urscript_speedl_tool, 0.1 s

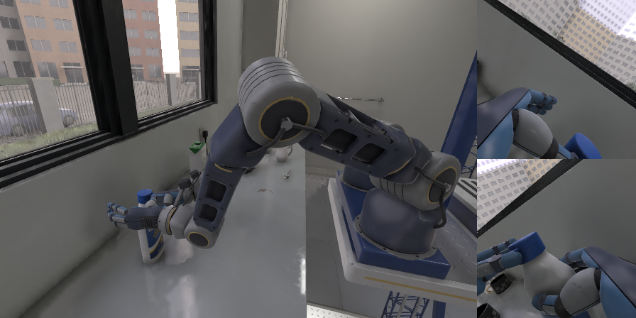R -242 393 555, -25 20 -95, -97 -1 25, 39, tips 15 14 104, 18 65 105, 4 66 105, -10 66 102. L -262 327 517, -59 5 81, 81 0 59, 81, tips 8 14 102, 18 -89 104, 3 -89 105, -11 -90 102. Camera 535, 1 37 93, 100 -2 0

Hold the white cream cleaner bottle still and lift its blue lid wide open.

speedl(in_tool([0.000, 0.000, 0.000, 0.00, 0.00, 0.00]), a=5) # right
rq_move(179) # right
set_thumb([-0.013, 0.004, 0.005]) # right
set_index([0.000, 0.000, 0.000]) # right
set_middle([0.000, 0.000, 0.000]) # right
set_ring([0.000, 0.000, 0.000]) # right
speedl(in_tool([0.035, -0.001, 0.003, 0.00, 0.00, 0.00]), a=5) # left
rq_move(17) # left
set_thumb([0.014, -0.017, 0.008]) # left
set_index([0.000, 0.000, 0.000]) # left
set_middle([0.000, 0.000, 0.000]) # left
set_ring([0.000, 0.000, 0.000]) # left
